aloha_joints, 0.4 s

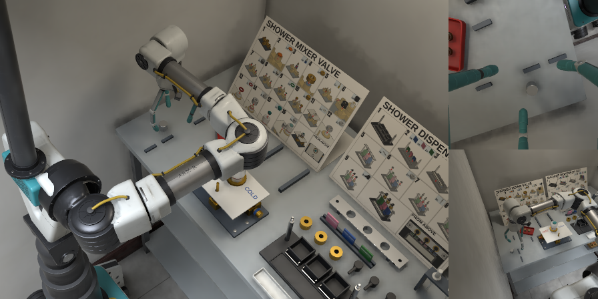R joints 101 15 -85 111 98 -94 -29, 486 91 104, 0 -1 -100, -58 81 0, 97, tips 0 -50 200, 56 32 200, -44 25 200. Torso joints 287. Camera -202 -833 1417, 43 44 -79, 75 -66 4
[1.766, 0.255, -1.489, 1.929, 1.708, -1.643, -0.509, 0.56, 0.000, -0.050, 0.200, 0.056, 0.032, 0.200, -0.044, 0.025, 0.200, 0.287]

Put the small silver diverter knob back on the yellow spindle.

[1.693, 0.136, -1.573, 1.852, 1.599, -1.568, -0.516, 0.36, 0.000, -0.031, 0.200, 0.040, 0.023, 0.200, -0.027, 0.015, 0.200, 0.288]
